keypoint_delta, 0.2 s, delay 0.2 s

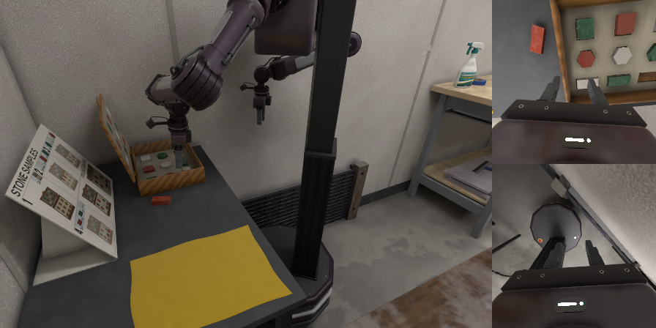R 64 476 1221, 0 100 0, 29 0 96, 44. L -249 490 868, -11 99 -3, -24 0 97, 54. Base. Camera 1393, -1 50 86, 100 1 0

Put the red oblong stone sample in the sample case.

R500500500 L479507407488498503467497499 B500500500
